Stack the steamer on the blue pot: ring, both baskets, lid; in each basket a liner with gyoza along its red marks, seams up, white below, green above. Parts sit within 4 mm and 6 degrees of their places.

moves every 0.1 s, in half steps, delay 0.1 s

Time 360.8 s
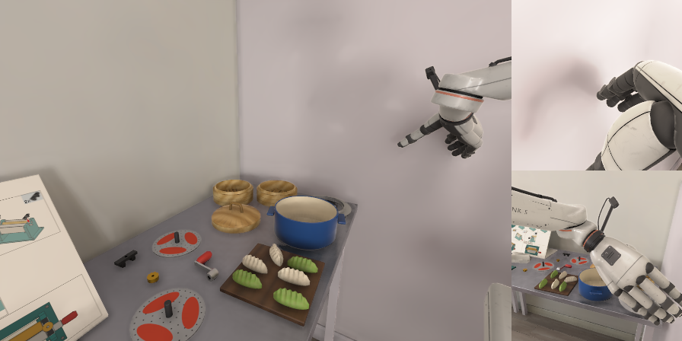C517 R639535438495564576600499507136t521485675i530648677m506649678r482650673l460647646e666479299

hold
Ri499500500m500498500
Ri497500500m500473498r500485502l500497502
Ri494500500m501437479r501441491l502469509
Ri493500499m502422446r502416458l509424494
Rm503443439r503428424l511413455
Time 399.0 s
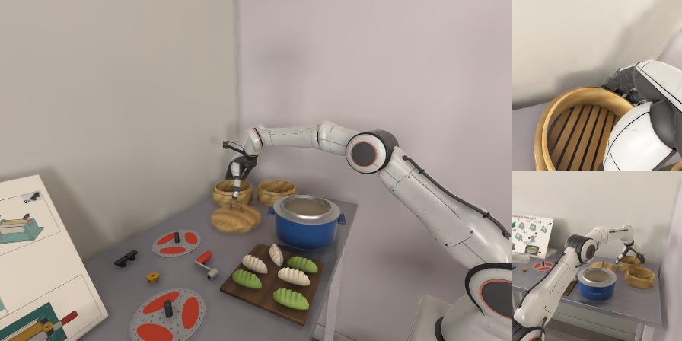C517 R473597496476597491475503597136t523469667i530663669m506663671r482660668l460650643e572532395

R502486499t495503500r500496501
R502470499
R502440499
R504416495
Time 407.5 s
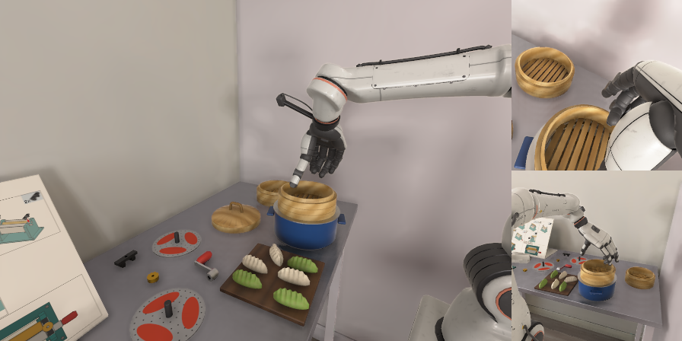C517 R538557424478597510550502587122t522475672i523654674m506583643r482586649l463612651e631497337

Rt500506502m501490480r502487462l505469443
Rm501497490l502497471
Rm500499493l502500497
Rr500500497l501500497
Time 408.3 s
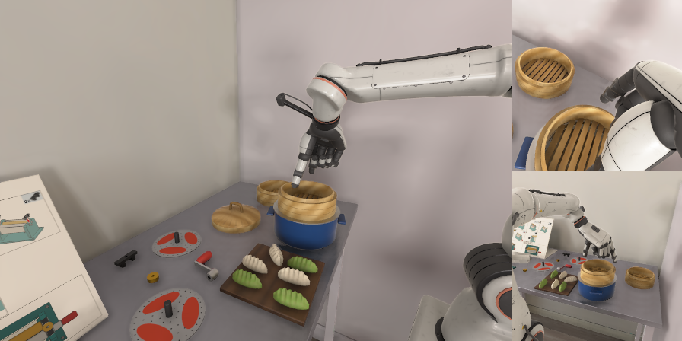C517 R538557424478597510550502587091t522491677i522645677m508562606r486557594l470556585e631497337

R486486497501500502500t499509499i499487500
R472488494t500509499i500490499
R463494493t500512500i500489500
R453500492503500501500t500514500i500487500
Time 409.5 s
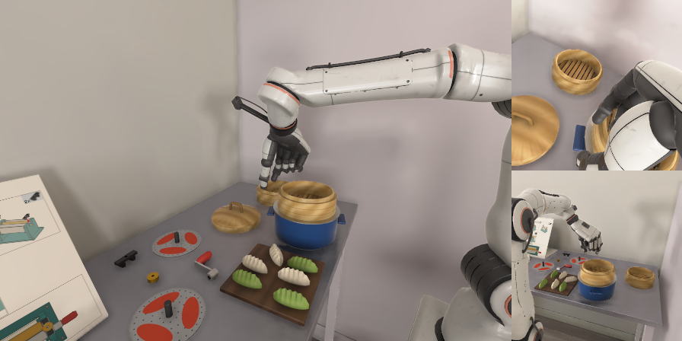C517 R509559419477596513550500586026t521532676i522598678m508562605r486557594l469556585e611497346

R446514489t500510500i501489500
R447514490502500503500t500510500i500494500
R446514489t500499500
R446514489t500508498i501489497m500500498r500501498l501500498
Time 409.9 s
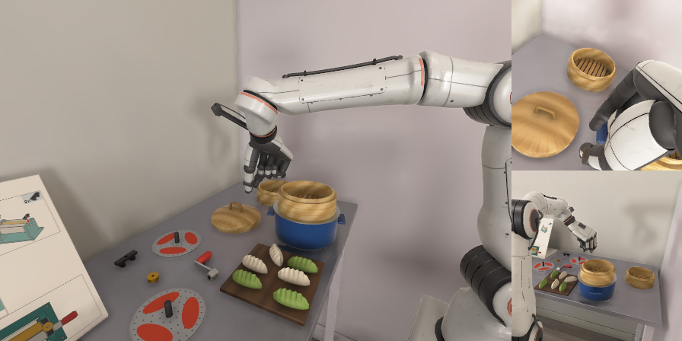C517 R496562416476596515550499587009t521544677i522586678m508562606r486557594l469556585e601498348

R446512489502498503500t500501500i500499500m501500500r500501500l501500500
R446514489t500503500
R448514488t500501501m500500501r500500501
R446514489502500503500t501507498i501493498m500500498r500500498l500500499
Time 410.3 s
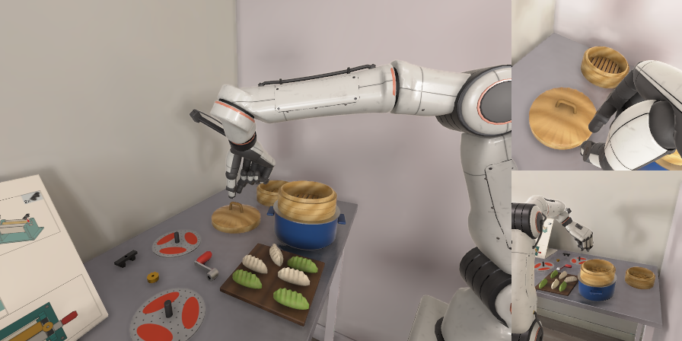C517 R484566414475595516550499587006t521546676i522584678m509562605r486558594l470556585e590502349

R446512489t500501500i500501500m499500500r500499500l500499500
R446514489i500502500
R448514488502498503500r500500501l500500501
R446514489t500499501
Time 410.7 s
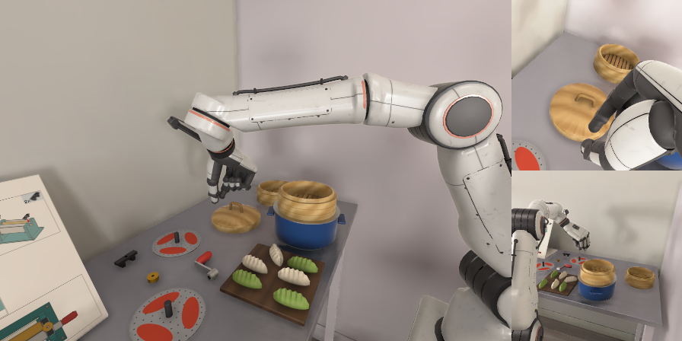C517 R471569412474595517550498587004t522548676i523584678m509562605r486556594l470555585e579507350

R449514489
R449518489502500503500l501500500
R449520489
R450522488
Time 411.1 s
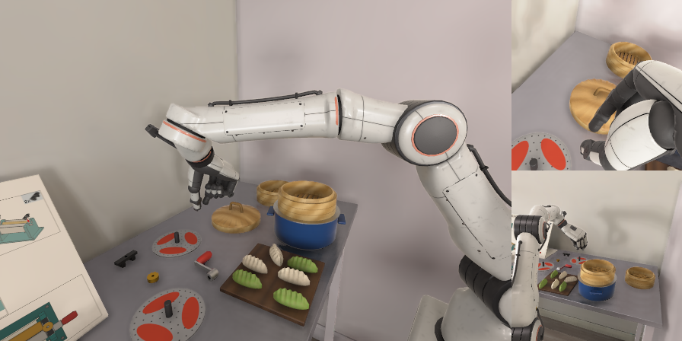C517 R459573409473594519550497587005t521548677i523584678m508562606r486557594l470555585e568514350

R451524490502498503500
R454530491
R457534491502500503500
R465536493502500503500
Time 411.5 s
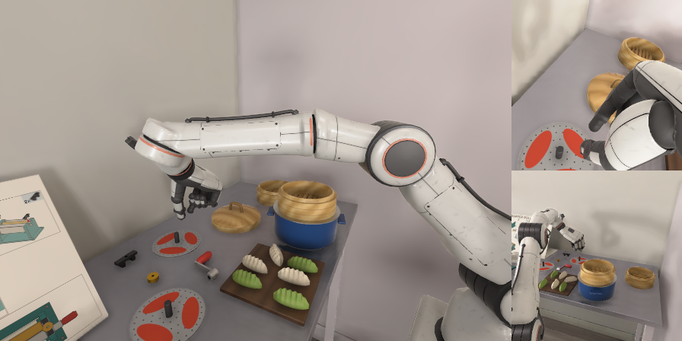C517 R448580407472594520549496587004t521548677i523584678m508562606r486557594l470555585e558522350

R474538492
R485534495
R492528498
R497520499501498502500
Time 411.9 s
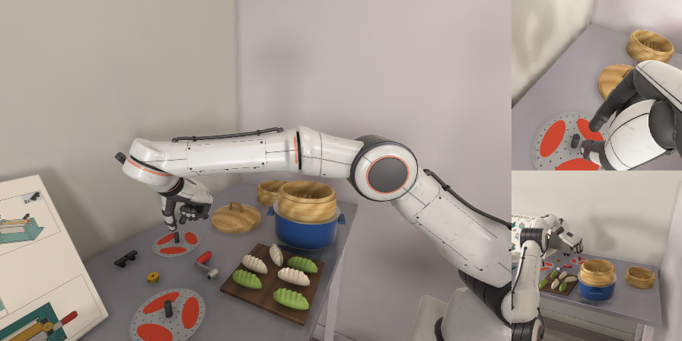C517 R443588406471594521550496587004t521548677i523584678m508562606r486557594l470555585e552529350

R502512499
R503504501
hold
hold
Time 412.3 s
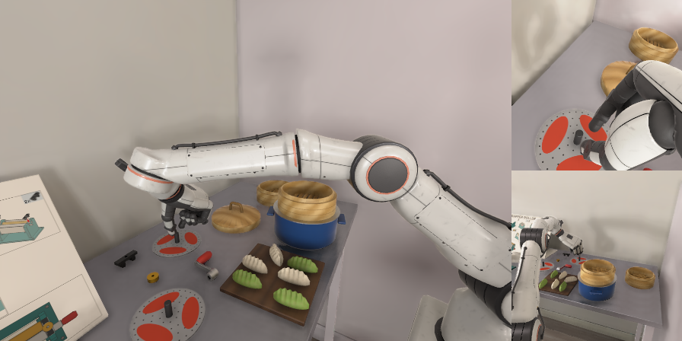C517 R442591406471593521549496587004t521548677i523584678m508562606r486557594l470555585e552529350

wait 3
R504496500
R504494500
hold
hold
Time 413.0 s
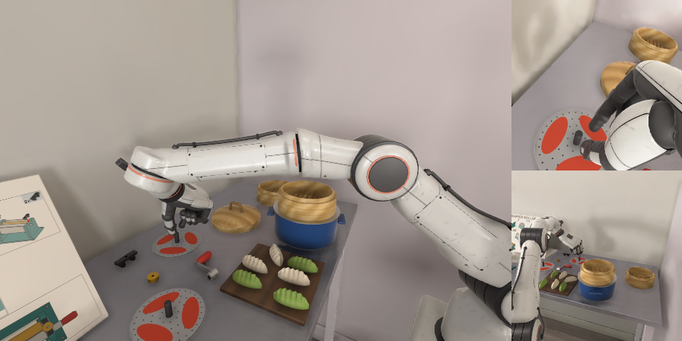C517 R442590406471593521549496587004t521548677i523584678m508562606r486557594l470555585e552529350

hold
R499504506t500498500i499503501
R494512513
R490528522499502503500t500498500i499503500
R488536526
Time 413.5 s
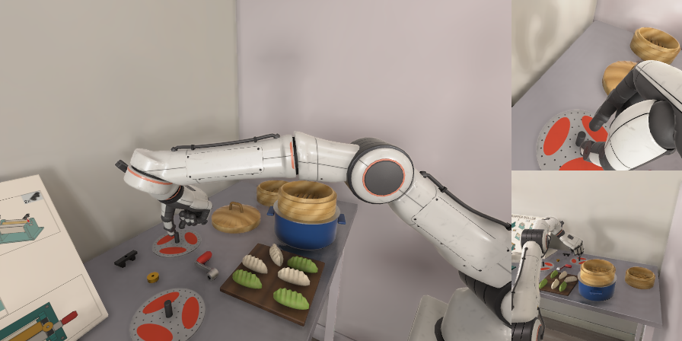C517 R441592408471593521549496587007t521546677i522586678m508562606r486557594l470555585e551530350

R492532517
R499522506
R502510499
hold
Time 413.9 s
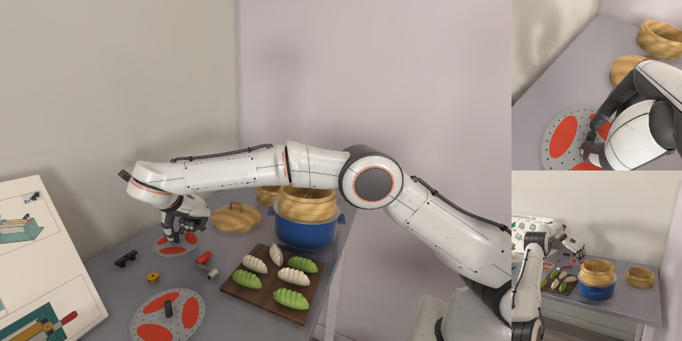C517 R439599411470593521550497587008t521546677i522587678m508563606r486557594l470555585e548534352

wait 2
Rt500506500i500497501
hold
Rt500506500i500495500
Rt500506500i501493500
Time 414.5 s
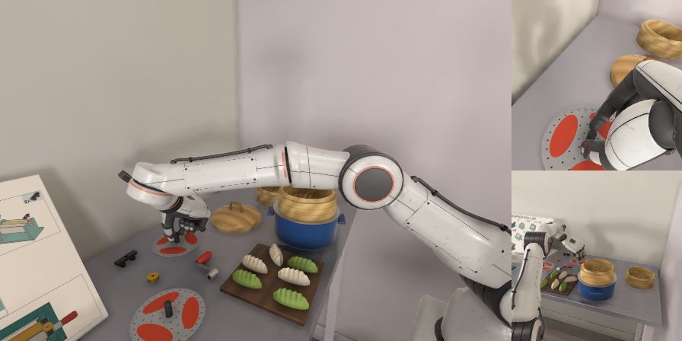C517 R439599411470593521550497587003t521549677i522585679m508562605r486557594l470555585e548534352

Rt500502499i501497499
Rt500505498i501494498m500499498r500500499l500500499
Rt501509496i502491496m501499495r500500496l501500496
Rt501511497i501490497
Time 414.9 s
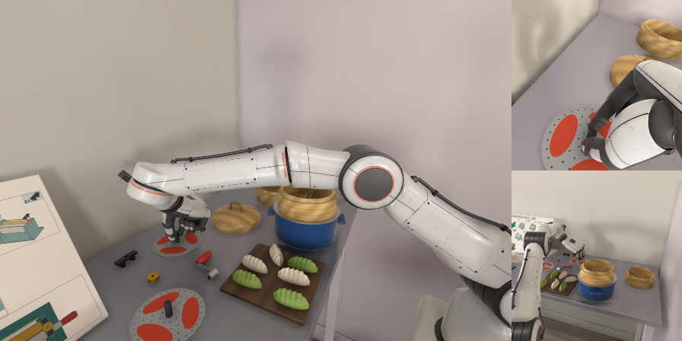C517 R439599411470593521550497587000t521551677i523582679m508562605r486557594l470555585e548534352

Rm500500495r500500496l501501496
Rm500500495r500500496l501501496
Rt501510497r500500496
Rm500500496r500501496l500501497
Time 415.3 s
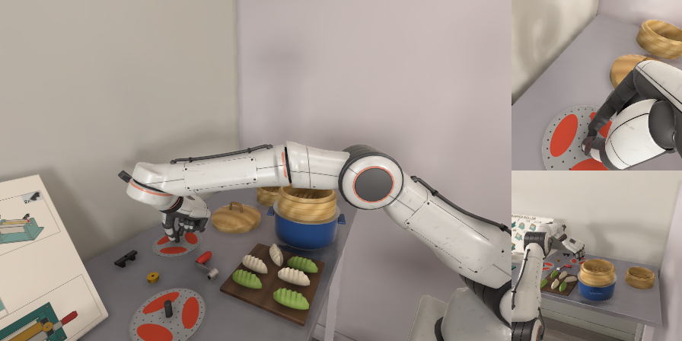C517 R439599411470593521550497587000t521552677i522582678m509562599r486557589l470556580e548534352

Rm500500496r500501496l500501497
R503490501
R503482501m500500496r500501496l500501497
R508466502m500500496l500501497
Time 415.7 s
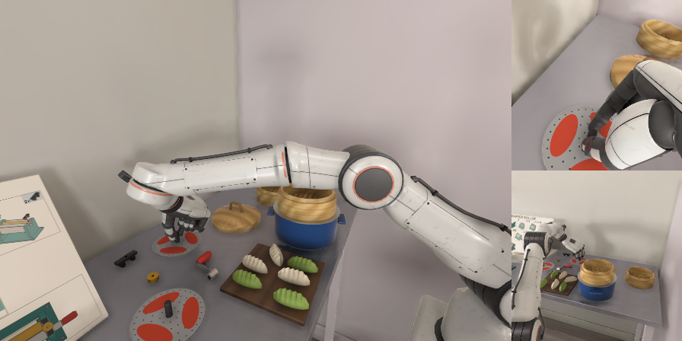C517 R439599411470593521550497587000t521552677i522582678m509562594r486557584l470558576e548534352

R520448506500498500500
R534436509500496500500m500501497r499502498l500501498
R546434514500496500500
R554436518500496500500
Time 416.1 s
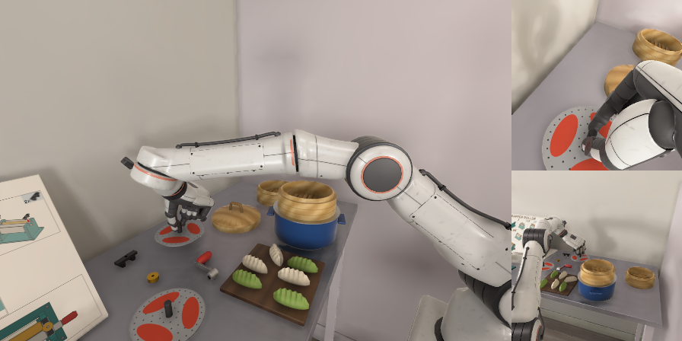C517 R443589412470593520548497587000t521552677i522582678m509562590r486558581l469559573e553528352

R559438520499496498500m500501500r500502499
R561440519499496498500
R561444519
R562446520500498500500
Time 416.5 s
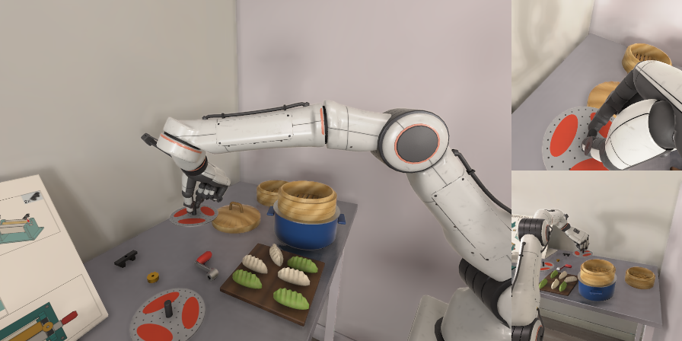C517 R454577416469593519545497589000t521552677i522582678m509564589r486561579l469559572e565516352

R564446519502496499500
R565444521502496499500
R565444521499496498500
R564446519499496498500
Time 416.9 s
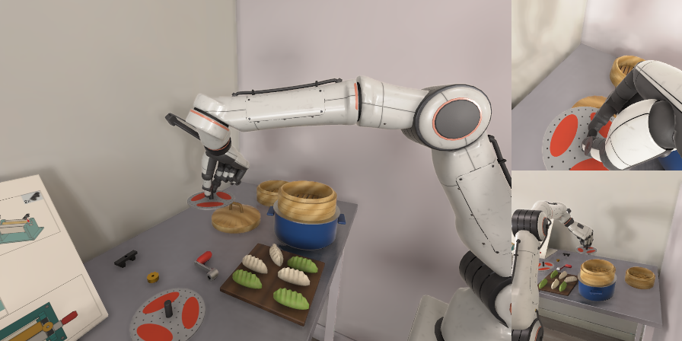C517 R468565420468593519543497590000t521552677i522582678m509564589r486561579l469559572e579507352

R564446519
R561450519500498500500
R558452518500496500500
R546460514
